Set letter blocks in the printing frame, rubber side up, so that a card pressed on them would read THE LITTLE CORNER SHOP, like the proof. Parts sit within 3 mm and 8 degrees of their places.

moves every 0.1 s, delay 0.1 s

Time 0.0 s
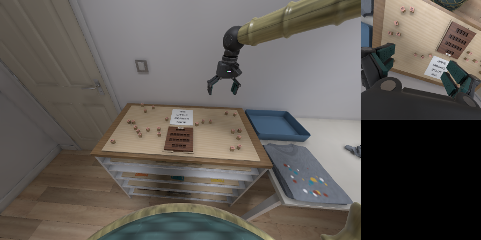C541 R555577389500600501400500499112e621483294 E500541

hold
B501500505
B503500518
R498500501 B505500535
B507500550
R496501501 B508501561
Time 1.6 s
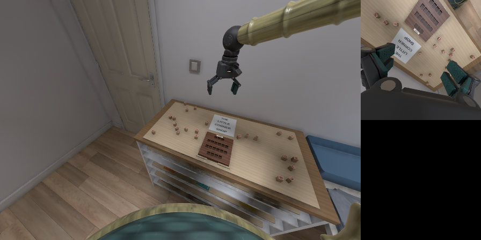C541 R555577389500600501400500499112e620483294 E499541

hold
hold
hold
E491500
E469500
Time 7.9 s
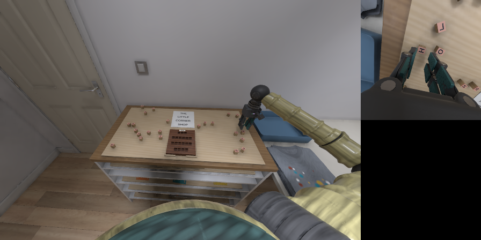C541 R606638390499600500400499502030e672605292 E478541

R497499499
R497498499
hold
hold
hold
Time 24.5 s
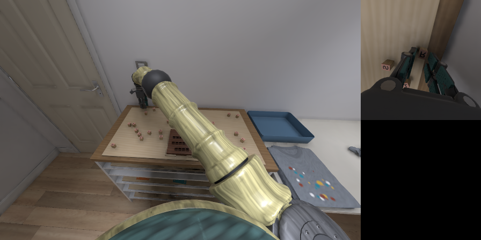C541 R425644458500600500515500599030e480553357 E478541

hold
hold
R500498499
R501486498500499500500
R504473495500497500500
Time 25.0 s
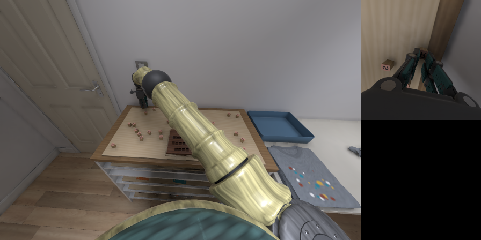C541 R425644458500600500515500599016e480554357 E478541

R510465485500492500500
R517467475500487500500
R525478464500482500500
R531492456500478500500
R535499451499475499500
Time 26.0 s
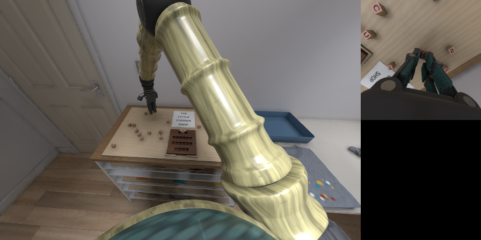C541 R453630420499600501448499585016e494499337 E478541

R535499449499474500500
R536499450499474500500
R537500450499474499500
R536500450499474499500
R535500450499474500500e539478488
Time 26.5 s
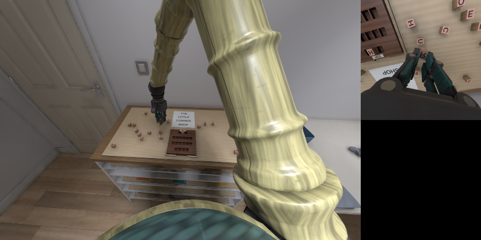C541 R473630393500600501414499551016e512482328 E478541

R535500451499474500500e539481489
R533502456499476500500e533484490
R527504463499480500500e525489492
R518509474499486499500e513496498
R512513483500491499500e504501503
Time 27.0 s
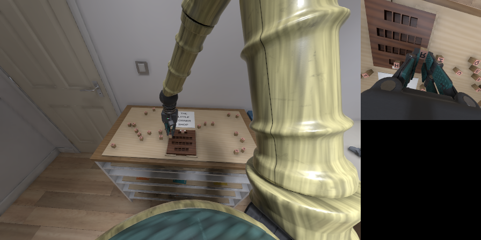C541 R490631370499600500401499511016e530472322 E478541

R506510492
hold
hold
hold
R500509500
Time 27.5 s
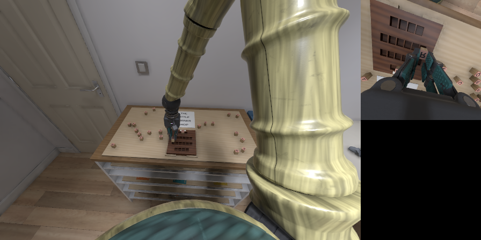C541 R492635367500600500400500506016e531472323 E478541

R500517501
R500516501
R500510500
R500504499500500500500
hold
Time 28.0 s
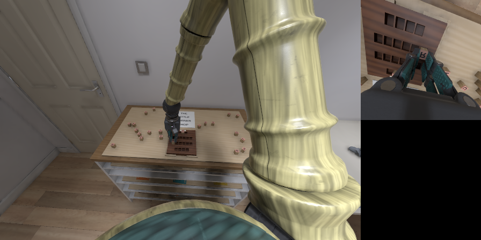C541 R492641367500600500400500506016e528476327 E478541

hold
R500504500
R500506500500500500514
R500505500
hold
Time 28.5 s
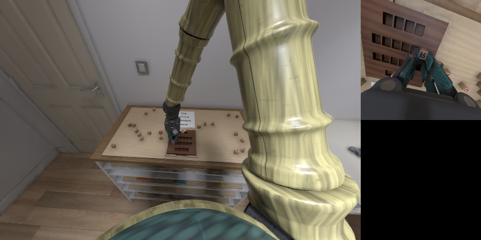C541 R492643367500600500400500506022e527477328 E478541

hold
R499497499
R497486500
R493476502500500500494
R484477505500501500500
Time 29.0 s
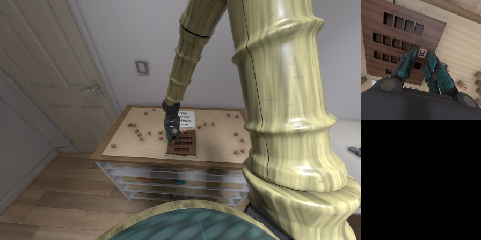C541 R491639367500600500400500506030e527476326 E478541

R472485509500502500500
R458494514500503500500
R448499516500504500500
R443500517500504500500
R443500517500504500500e468517508
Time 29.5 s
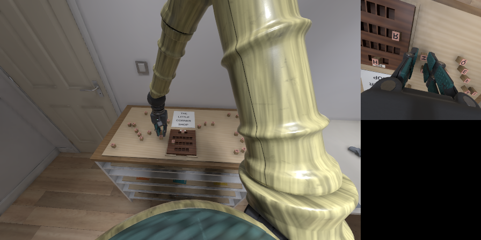C541 R471634373500600500401500511024e519476324 E478541

R443500517500504501500e469518508
R445501517500504501500e468519506
R450503515500503501500e470520505
R458507513501503500500e474520506
R472513509501502500500e479518507
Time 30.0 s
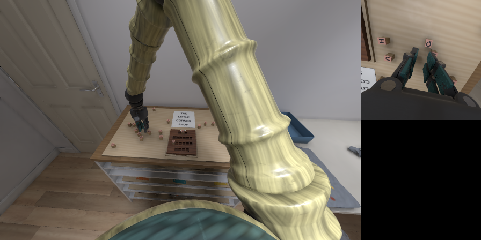C541 R443634382501600499402501517024e502486327 E478541

R483517506e484516508
R492513503e491510505
hold
hold
hold
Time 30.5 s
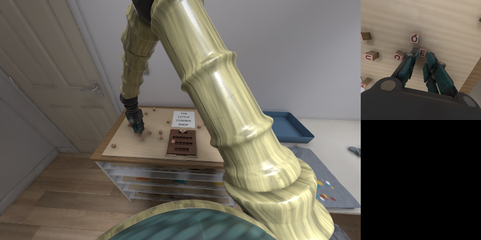C541 R436640384501600500402501519024e494493330 E478541

hold
hold
R501503500
R501506501500501500500
R500509501
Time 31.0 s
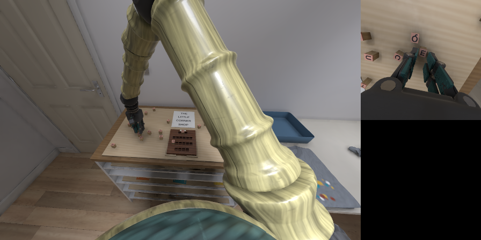C541 R436641384500600500402500519024e494493330 E478541

R500510500
R500508499
R500505499
R500502500
hold
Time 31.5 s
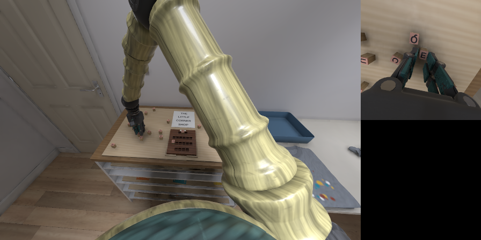C541 R436645384500600500402500519024e492495331 E478541

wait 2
R500500500500500500476
R500498500
R500486500
R502473499
R513466498500499501500
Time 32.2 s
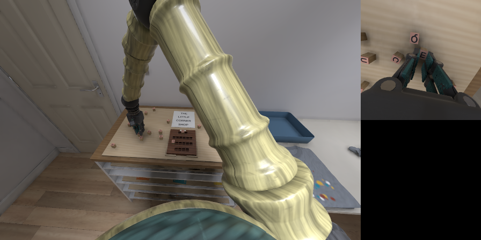C541 R436643384500600500402500519016e493494330 E478541

R527467496500498501500
R543479495500496500500
R554493494499496499500
R558500493499496499500
R559501493500496499500e540486502
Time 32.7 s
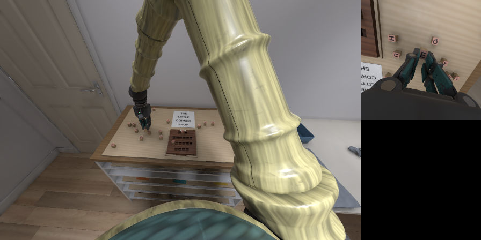C541 R453630382499600500401499515016e508482326 E478541

R559500492500496500500e541487501
R558500493500496500500e539488500
R550502494500496499500e532491499
R542505494499497499500
R530509496500498499500
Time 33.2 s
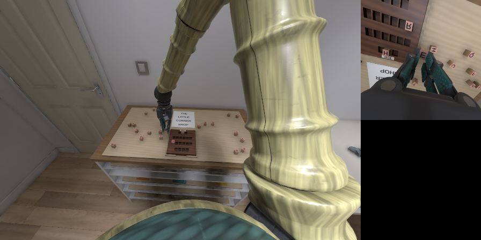C541 R483631379499600500400499507016e529475327 E478541

R518512498500499499500
R508509499
hold
R500500500
hold
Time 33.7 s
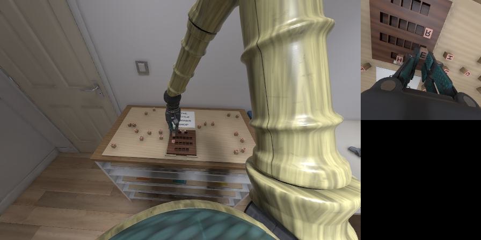C541 R493635378500600500400500505016e534476328 E478541

R500501500
R500508500
R500515500
R500516500500499500500
R500511500
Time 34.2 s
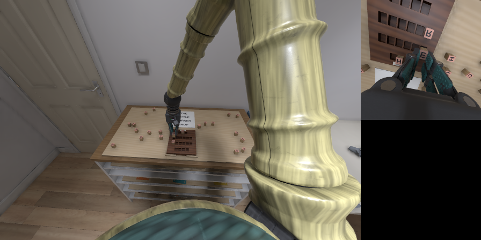C541 R493638378500600500400500505016e532478331 E478541

R500504499
R500501499
hold
hold
R500503500
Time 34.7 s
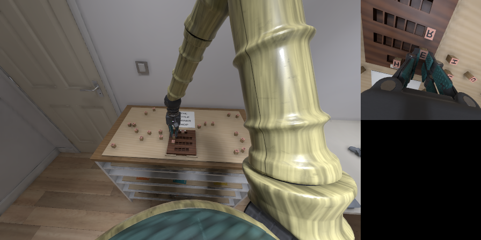C541 R493641378500600500400500505016e531479332 E478541

R500506500500500500514
hold
hold
hold
R499497500
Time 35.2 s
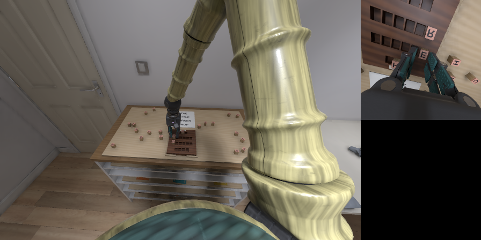C541 R493643378500600500400500505030e530480333 E478541

R498486502
R496476506500499500500
R491477514500497500500
R484486526500495500500
R475496540500493500500
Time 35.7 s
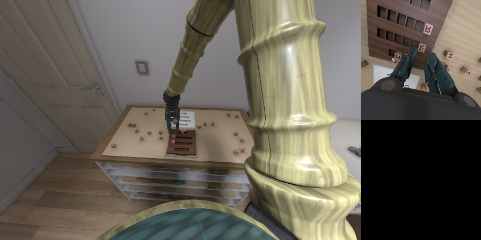C541 R491635381500600500400500503030e533477331 E478541

R469500550500491500500e496524528
R467501553500491500500
R467500554500490501500
R467500554501490501500
R467500554501490500500
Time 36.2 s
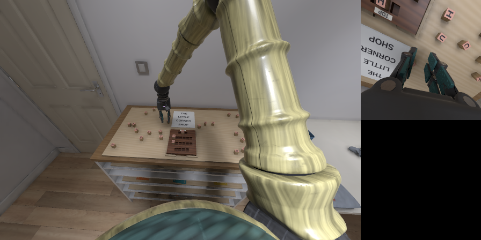C541 R475634406500600499401500487030e530490344 E478541

R466501553501490500500
R466501554501490501500e486541527
R467501555501490501500e485544526
R469501553501491501500e481546524
R470504547501491500500e479546519
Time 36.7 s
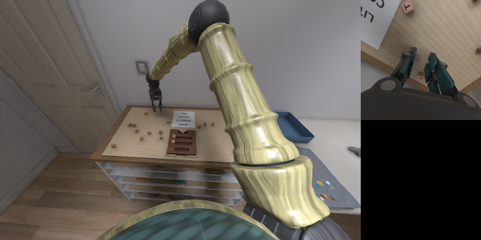C541 R457634435500600499405500469030e522511358 E478541

R475508539501493500500
R482514527501495501500
R489518517502497501500
R495513508502498500500
R498504502501499500500
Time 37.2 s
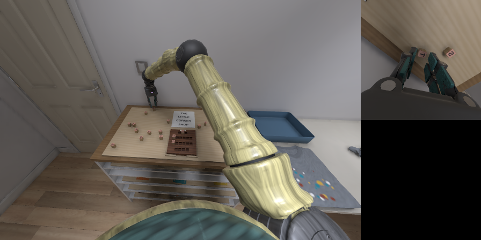C541 R446639453500600499409500458030e512532366 E478541

hold
hold
hold
hold
R499506500500503500500
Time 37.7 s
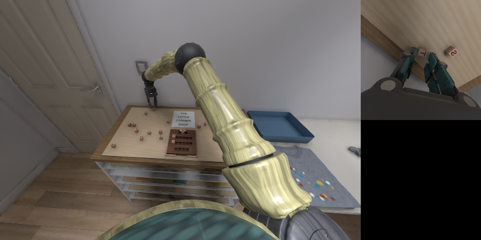C541 R445640454500600500409500458030e512534367 E478541

R499512501500505500500
R500513501500504500500
R500508500500502500470
hold
hold
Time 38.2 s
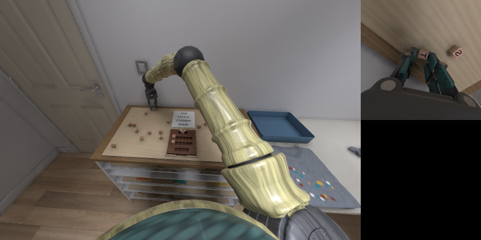C541 R445645454500600500407500463029e511536367 E478541

hold
R500498500
R502486498500501500500
R505473495500503500500
R512465487500510500500
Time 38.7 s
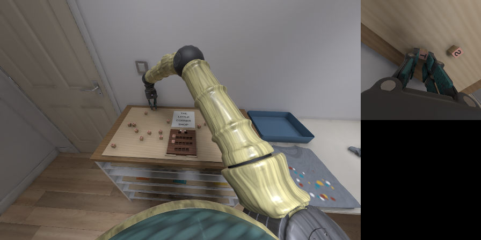C541 R445643454500600500407500463019e511535367 E478541

R520467478500517500500
R531479468500526500500e520450481
R539492460499532499500e520450476
R543499456499535499500e516453474
R543499455499536499500e510457472
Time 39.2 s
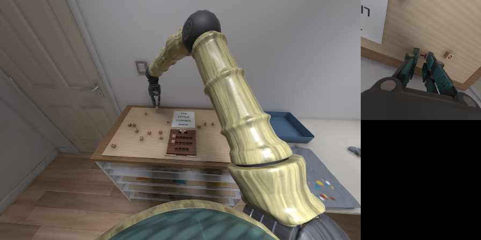C541 R458630441500600501400500499019e519511358 E478541

R543499455499536499500e506459470
R543499455499535500500
R543500456499536500500
R543500456499536499500
R543500456499536499500
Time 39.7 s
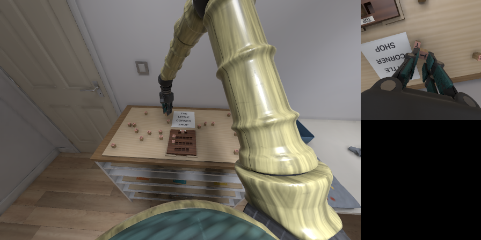C541 R482630418499600501421499561019e524489342 E478541

R542499456499535499500
R542499456499536499500
R541500457499535499500e499481474
R537502461499531499500
R531505468499526499500
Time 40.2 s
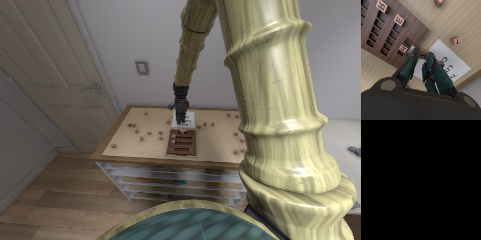C541 R505630394499600501475499597019e523476326 E478541

R522510478499518499500
R513513486499511499500
R506509494499505500500
hold
R500500499
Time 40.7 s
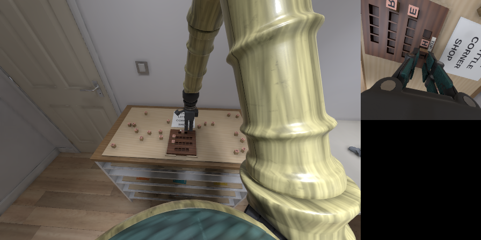C541 R516635384500600500505500600019e523474323 E478541

hold
hold
hold
R500509500
R500517500
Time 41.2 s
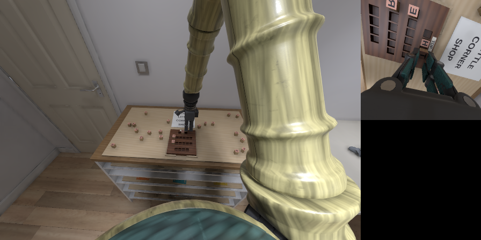C541 R516635383500600500505500600019e523474323 E478541

R500516501
R500510501
R500504499
hold
hold
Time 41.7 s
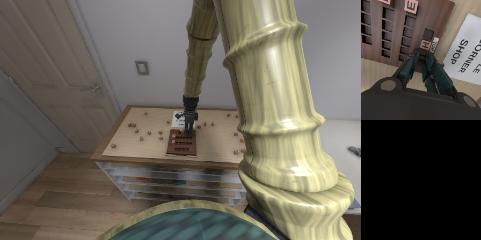C541 R516641384500600500505501600019e522478328 E478541

hold
R500503500
R499505500501500500511
R499504500
hold
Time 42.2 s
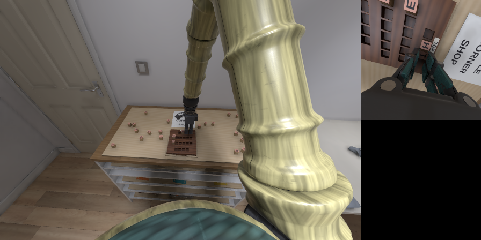C541 R516642384500600500505500600019e522479329 E478541

R500500499
R500498499
R498487501
R495475504
R486476509
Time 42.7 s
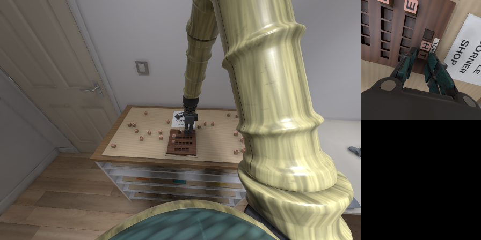C541 R515641384500600500505500600030e522477327 E478541

R476486516
R464495525499501499500e478510503
R456499531e473516508
R452500533e470519510
R451500533e471521510
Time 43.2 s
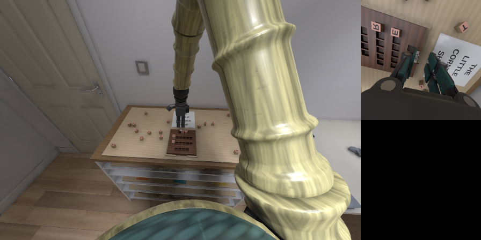C541 R501634394501600499506500600030e513479324 E478541

R452500533501501501500e472522510
R452501534e473523511
R452500534e474525512
R452500533e476527512
R452500533e477529513
